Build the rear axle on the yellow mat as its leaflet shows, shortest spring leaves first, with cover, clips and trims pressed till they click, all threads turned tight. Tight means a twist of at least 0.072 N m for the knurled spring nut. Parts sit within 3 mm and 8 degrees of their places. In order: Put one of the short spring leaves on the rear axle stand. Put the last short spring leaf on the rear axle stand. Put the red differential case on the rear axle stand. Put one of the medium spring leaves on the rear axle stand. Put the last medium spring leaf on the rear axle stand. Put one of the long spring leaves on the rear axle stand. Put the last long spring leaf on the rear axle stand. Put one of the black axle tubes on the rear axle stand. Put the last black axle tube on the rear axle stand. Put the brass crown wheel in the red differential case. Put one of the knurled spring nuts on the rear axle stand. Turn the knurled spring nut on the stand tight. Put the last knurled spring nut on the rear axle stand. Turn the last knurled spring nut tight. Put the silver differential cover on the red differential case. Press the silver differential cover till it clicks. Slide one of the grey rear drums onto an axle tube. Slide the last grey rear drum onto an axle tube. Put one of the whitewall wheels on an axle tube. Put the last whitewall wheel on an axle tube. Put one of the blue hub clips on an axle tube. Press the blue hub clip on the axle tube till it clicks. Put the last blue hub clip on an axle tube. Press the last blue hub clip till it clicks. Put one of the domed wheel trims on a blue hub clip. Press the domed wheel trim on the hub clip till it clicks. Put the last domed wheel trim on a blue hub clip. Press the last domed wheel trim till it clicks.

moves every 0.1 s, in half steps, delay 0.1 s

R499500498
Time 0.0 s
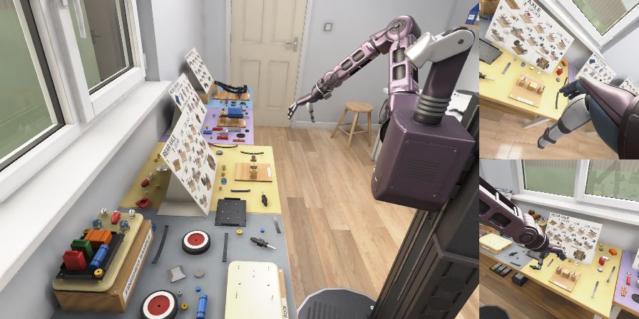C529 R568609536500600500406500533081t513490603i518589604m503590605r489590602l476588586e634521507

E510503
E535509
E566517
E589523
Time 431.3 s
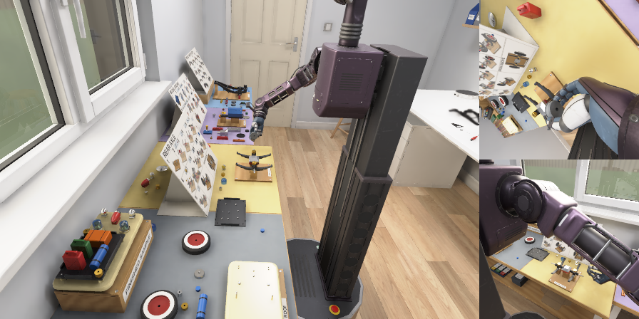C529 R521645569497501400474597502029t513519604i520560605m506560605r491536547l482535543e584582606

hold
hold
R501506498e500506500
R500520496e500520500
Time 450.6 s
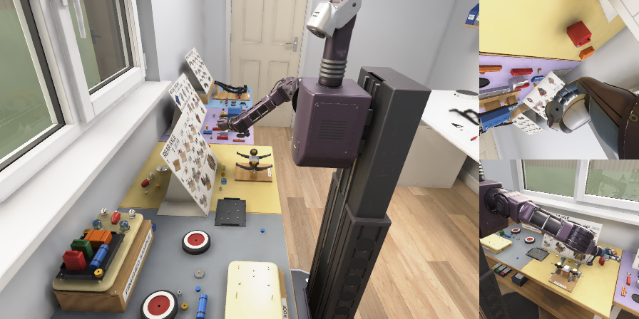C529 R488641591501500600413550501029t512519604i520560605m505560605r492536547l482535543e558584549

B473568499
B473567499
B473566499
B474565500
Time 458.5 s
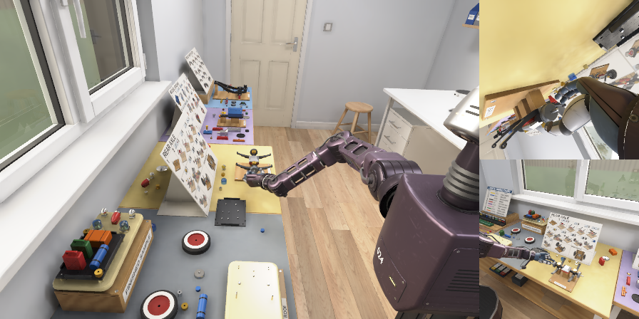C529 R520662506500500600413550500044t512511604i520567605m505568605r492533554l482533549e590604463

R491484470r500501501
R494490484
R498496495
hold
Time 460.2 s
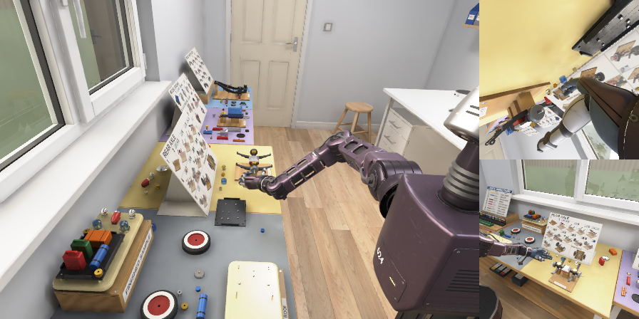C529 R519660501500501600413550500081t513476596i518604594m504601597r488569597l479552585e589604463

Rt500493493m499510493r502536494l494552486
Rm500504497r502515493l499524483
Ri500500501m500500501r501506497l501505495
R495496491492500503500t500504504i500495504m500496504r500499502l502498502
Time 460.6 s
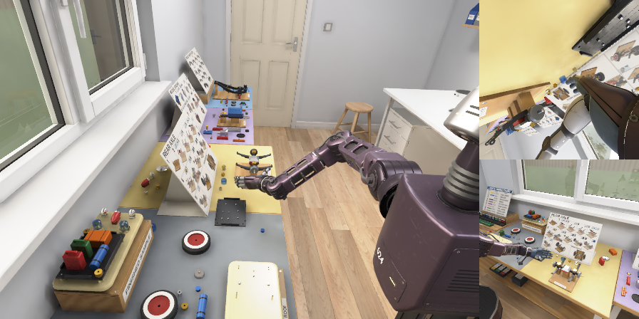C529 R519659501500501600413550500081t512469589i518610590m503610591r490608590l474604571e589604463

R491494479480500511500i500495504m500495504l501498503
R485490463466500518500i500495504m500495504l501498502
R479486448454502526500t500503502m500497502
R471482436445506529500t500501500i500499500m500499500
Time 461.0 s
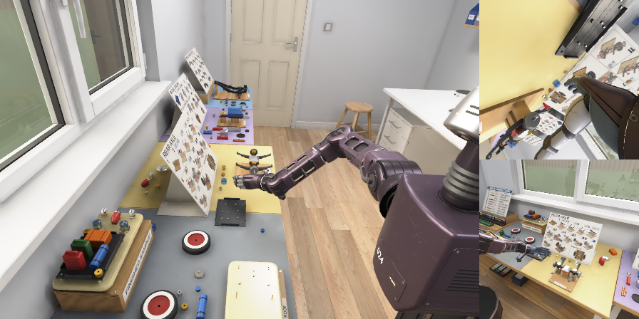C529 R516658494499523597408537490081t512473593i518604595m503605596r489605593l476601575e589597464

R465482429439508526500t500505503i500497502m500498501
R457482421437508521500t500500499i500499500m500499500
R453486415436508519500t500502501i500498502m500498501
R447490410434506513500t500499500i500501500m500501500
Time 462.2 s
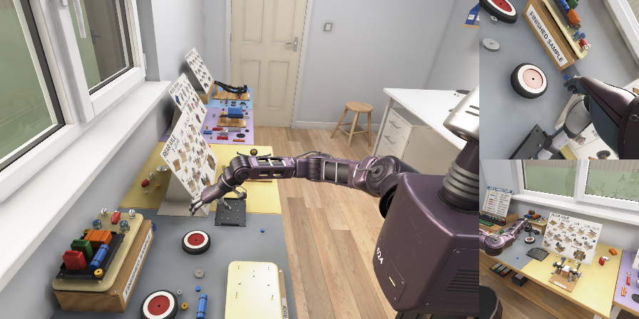C529 R477660436499600507402500482081t513475594i518604595m503604596r489604593l476601575e565622451

R455510451486506498500
R475504472494504500500
R490502487
R500500496499500502500
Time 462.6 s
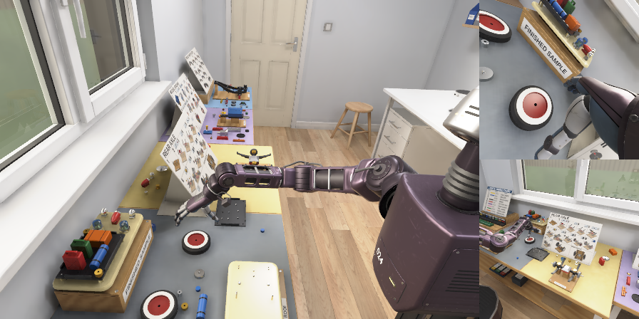C529 R470662429501600500401501485081t513475594i518604595m503604596r489604593l476601575e558625445

hold
hold
R503510488
R506528470
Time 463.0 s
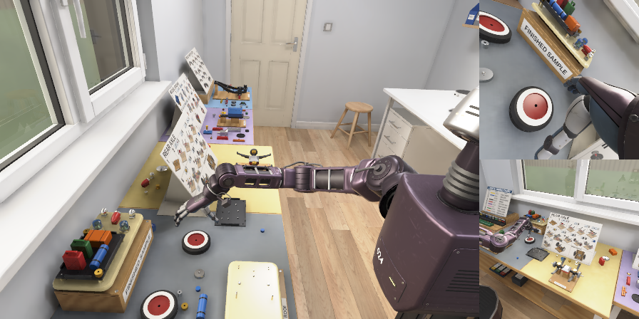C529 R470663428500600500401500485081t512475594i518604595m503604596r489604593l476601575e558626445

R509540463
R507544468
R505544478
R504542491
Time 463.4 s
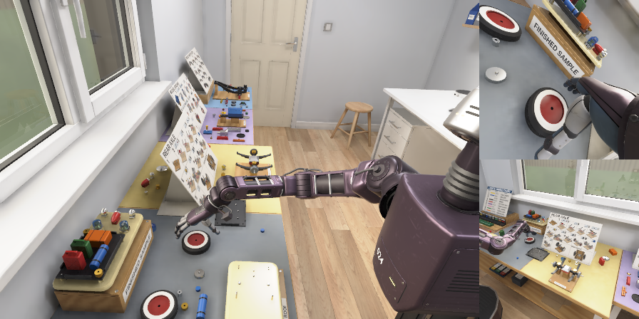C529 R471672422500600500401500485081t512475594i518604595m503604596r489604593l476601575e559631442

R502528496
R501512498
hold
Ri500499501m500499501r500499501l500501499
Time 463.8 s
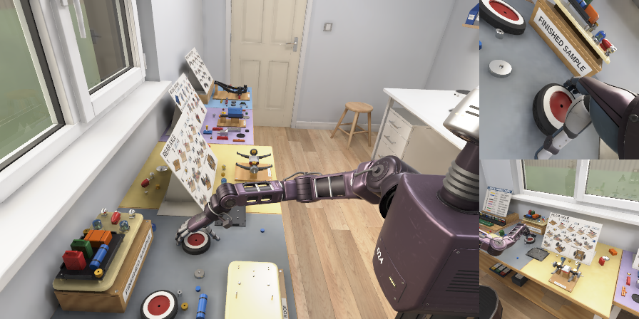C529 R471676422500600500401500485081t512475594i518604595m503604596r489604593l476601575e559632441

Rt500503503i500495504m500495504r500495504l501498502
hold
Rt500503502i500494504m500495503r500494504
Rt500503501i500495503m500494503r500494504l500497503
Rt500503501i500498501m500495503r500494503l500497503
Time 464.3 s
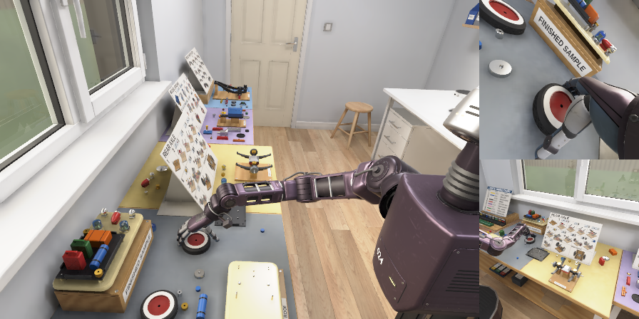C529 R471676422500600500401500485081t513478597i518599599m503598601r489598598l476598577e559632441

Rt500503502m500495503r500494503l500497503
Rt500503502m500500501r500494503l500496504
Rt500503502m500501499r500495502l500495504
Rt500503502r500495501
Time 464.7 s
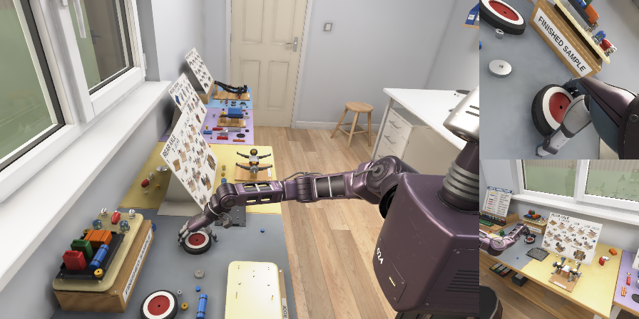C529 R471676422500600500401500485081t512482599i518598599m503596602r489591602l476593582e559632441

Rt500504502r500499500l500495503
Rt500504502r500501500l500496503
Rt500506503l500496503
hold
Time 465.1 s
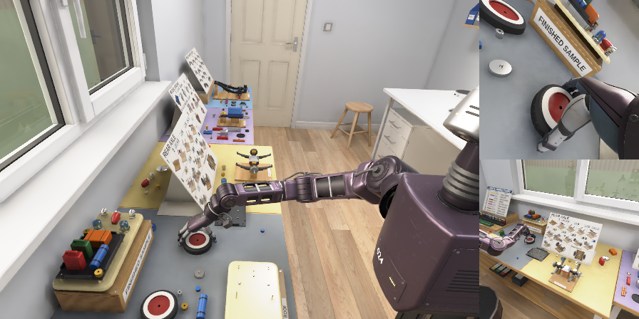C529 R471676422500600500401500485081t512487602i518598599m503596601r489591602l476588585e559632441

Rt500505502l501497502
Rt500503501i500497501m500499500l500502499
Rt500510503i500494503m500497501
Rt501518503i500491503m500495501r500499500
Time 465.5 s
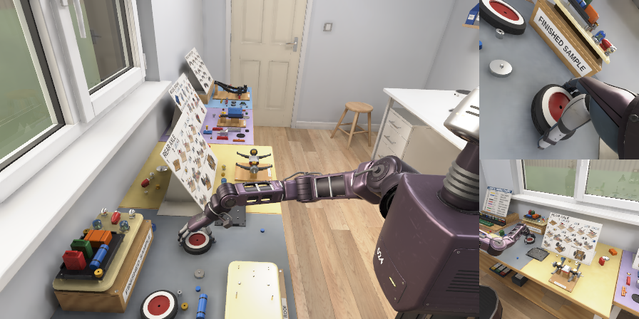C529 R471676422500600500401500485081t512489603i518596600m503596602r489591602l476588586e559632441

Rt501522503i500490503m500495501
Rm500495501r500498500
Rt500519503i499489504m500494502r500496501
R501500498t499517503m500493502
Rr501497501
Rr501499501
R501496498
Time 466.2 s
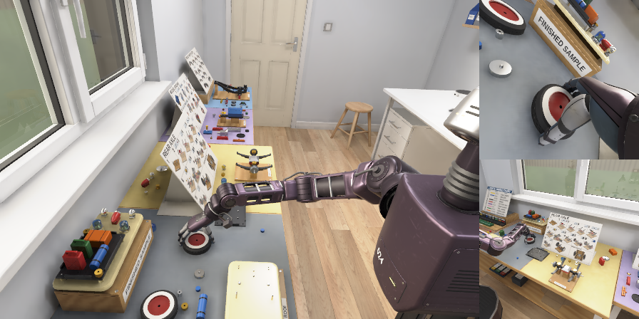C529 R471676422500600500401500485081t513492604i517596600m503595602r489591602l476589585e559632441

R501492498t499519503i500489504m500494501r501497501
R501484498
R501476498
R501472498
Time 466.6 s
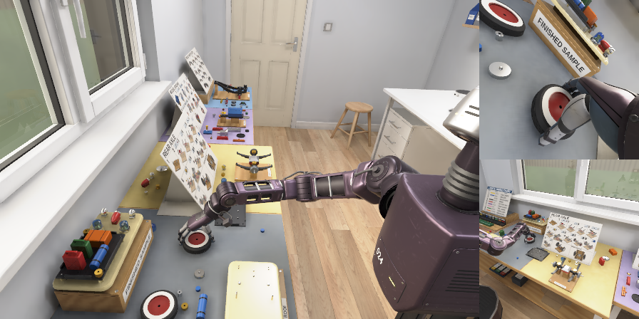C529 R471673422500600500401500485081t512492604i518596600m503595602r489590602l476589585e559631442

R501468498
R501464498
R501462498
R501472498
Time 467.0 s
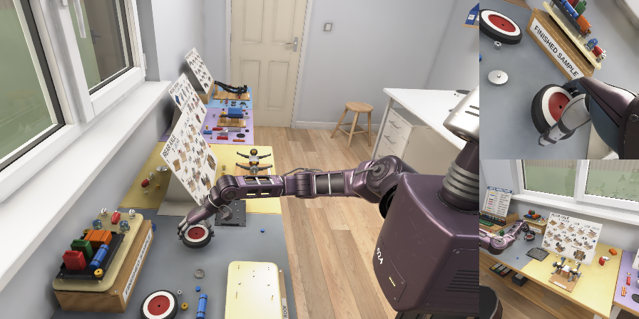C529 R471666422500600500401500485081t512492604i518596600m503595602r490590602l476589585e559629443

R501484498
hold
hold
R504496502502498501500
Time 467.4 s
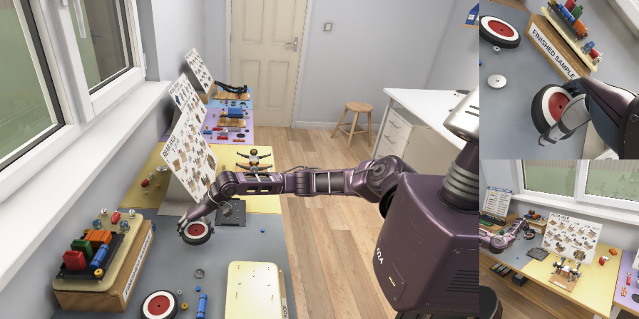C529 R471665422500600500401500485081t512492604i518596600m503595602r490590602l476589585e558628443

R512484514511494500500
R524470532520490500500
R538456553532484501500
R550450571544480499500
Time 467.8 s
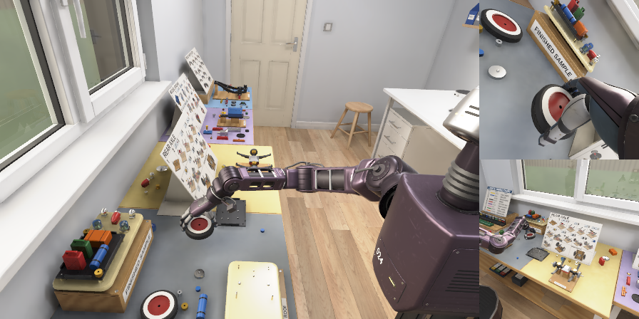C529 R476659429499599514402502478081t512492604i518596600m503595602r490590602l476589585e562623449

R558456583553478498500
R562466589556480495500
R565476592557482494500
R566484597558484492500
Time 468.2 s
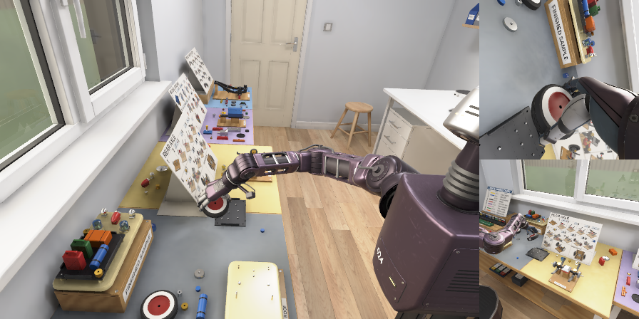C529 R488652450497586551407516467081t512492604i518596600m503595602r490590602l476589585e574611458

R564494596557484487500
R564502596558484485500
R563510598557486483500
R565518599557488478500t500518503r500496501
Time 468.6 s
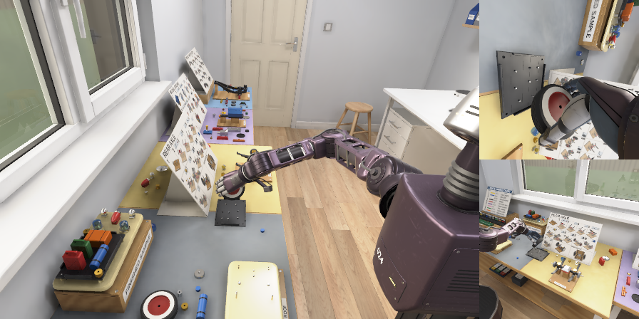C529 R502651472496558581413539468081t512492604i518596600m503595602r490590602l476589585e584598463

R564526601556492476500
R563532598556494476500
R557536591553496477500
R553538581548498479500
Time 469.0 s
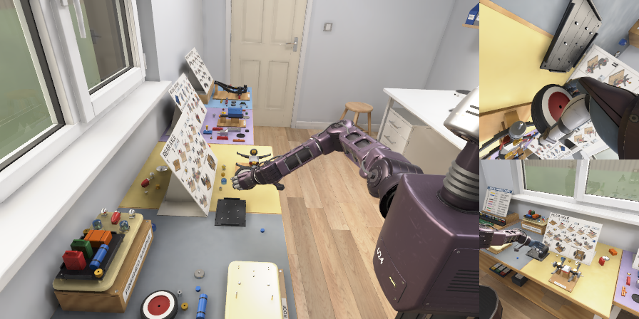C529 R515656493498522598424563484081t513492604i518596600m503595602r489590602l476589585e588595464

R540534560538502486500
R527526539527502492500
R514516519513502495500
hold
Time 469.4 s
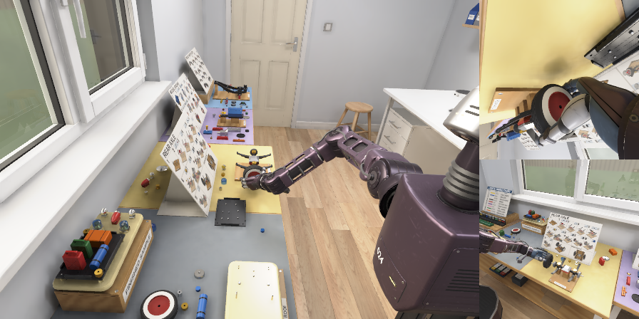C529 R522662503500502600429571499081t513492604i518596600m503595602r489590602l476589585e588600463

hold
Rt498518502i500490503r500497501
hold
R497500501502500501500
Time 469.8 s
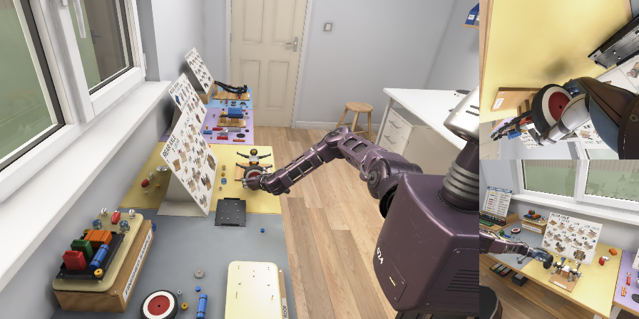C529 R522662503500502600429571499081t512493604i518595600m503595602r489590602l476589585e588600463

R496500505
R497498507
R501498509
R501498509
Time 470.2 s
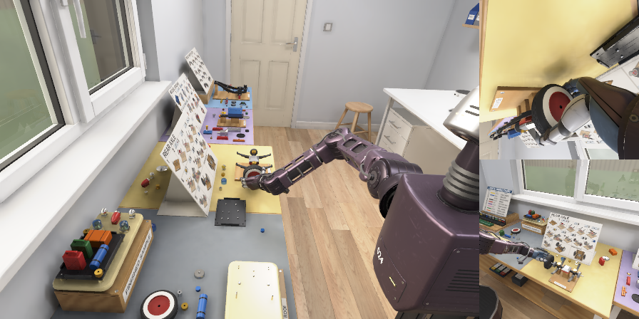C529 R521662505500501600429571499081t512493604i518595600m504595602r489590602l476589585e588601463

R501498509
R500498511
R500498511
R500498511
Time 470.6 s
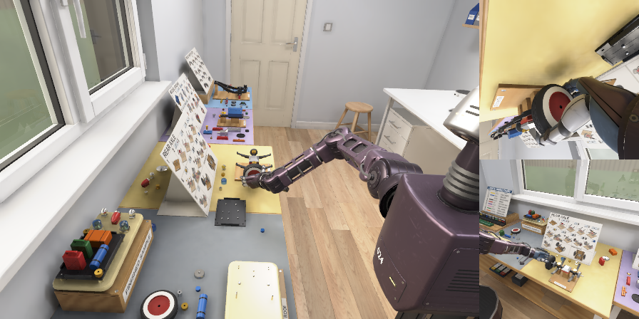C529 R521662507500501600429571499081t512492604i518595600m504594602r489590602l476589585e588601463

R500498511t500518503m500494501r501496501
R500498515
R499498513
R501498509
